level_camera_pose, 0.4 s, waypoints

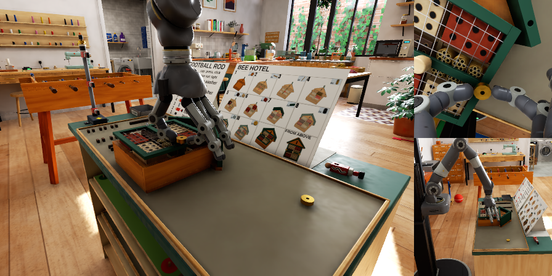R -59 199 487, 2 100 1, 90 -1 -43, 26, tips 0 -27 158, 30 107 170, 0 23 160, -30 108 170. Camera 309, 0 36 93, 100 0 0
R485550372502600501590499457026t500500500i500500500m500500500r500500500

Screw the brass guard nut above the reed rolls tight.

R485550372501600500593499463006t500503499i500517487m500497499r500516487
